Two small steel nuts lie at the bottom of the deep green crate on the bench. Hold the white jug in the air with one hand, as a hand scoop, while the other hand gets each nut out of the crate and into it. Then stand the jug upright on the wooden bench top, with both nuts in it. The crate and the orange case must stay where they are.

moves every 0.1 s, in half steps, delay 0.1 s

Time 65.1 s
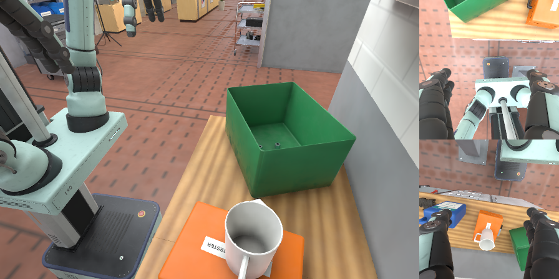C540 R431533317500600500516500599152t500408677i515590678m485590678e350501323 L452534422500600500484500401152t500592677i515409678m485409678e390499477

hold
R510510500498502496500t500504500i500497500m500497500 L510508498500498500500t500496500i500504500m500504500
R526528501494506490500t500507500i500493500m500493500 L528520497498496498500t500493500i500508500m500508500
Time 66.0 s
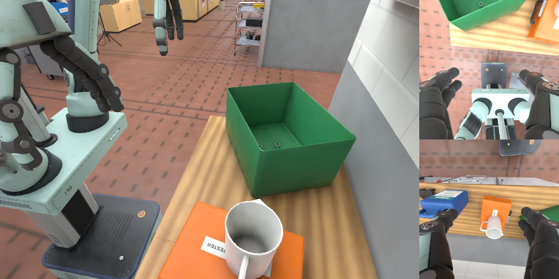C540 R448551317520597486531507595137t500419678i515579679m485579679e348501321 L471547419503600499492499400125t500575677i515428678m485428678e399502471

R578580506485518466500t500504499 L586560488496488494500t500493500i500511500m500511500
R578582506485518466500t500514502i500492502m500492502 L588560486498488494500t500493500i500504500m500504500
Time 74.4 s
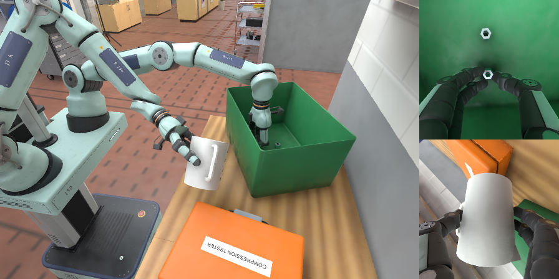C540 R493615363570531436532566568098t500437677i515557678m485559678e387525414 L547645419508600498519496402010t500517676i515481678m485486676e458567448

L500438500
L500464500
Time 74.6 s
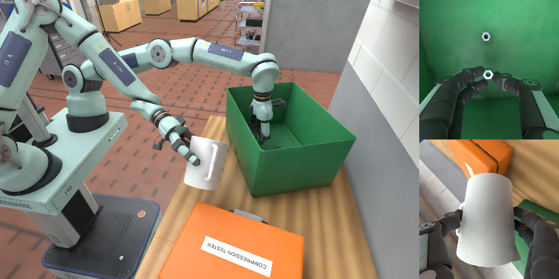C540 R493615363570531436532566568098t500437677i515557678m485559678e387525414 L548638419508600498519496402011t500517676i515482678m485487676e457565448

hold
L498500500
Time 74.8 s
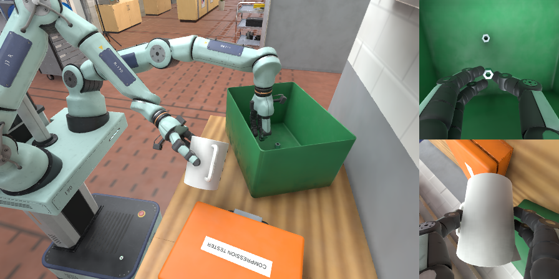C540 R493615363570531436532566568098t500437677i515557678m485559678e387525414 L548635419508600498519496402011t500517676i515482678m485487676e457565447

hold
hold
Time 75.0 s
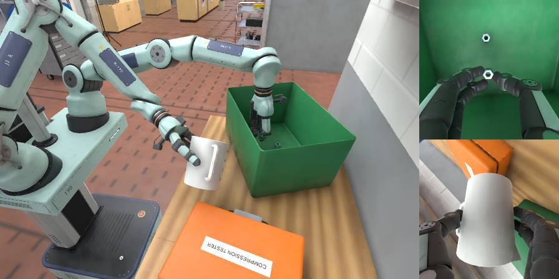C540 R493615363570531436532566568098t500437677i515557678m485559678e387525414 L547635419508600498519497402011t500517676i515482678m485487676e457565447

L500476500500500498500
L500450500498500494500
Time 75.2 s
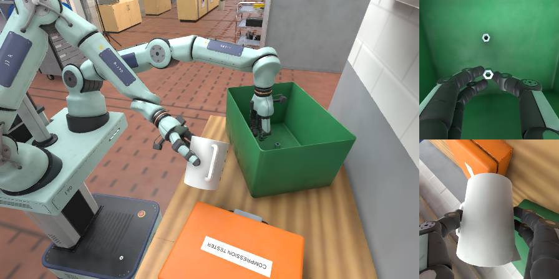C540 R493615363570531436532566568098t500437677i515557678m485559678e387525414 L547635419508600498519497402011t500517676i515482678m485487676e457565447

L498420500496500488500
L496402500496500484500
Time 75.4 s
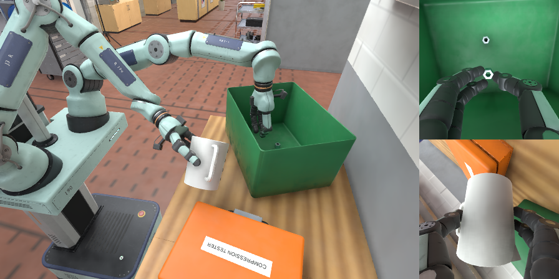C540 R493615363570531436532566568098t500437677i515557678m485559678e387525414 L548628419511599497519495402011t500517676i515482678m485487676e456561448

L496390500496500484500
L496390500496500484500
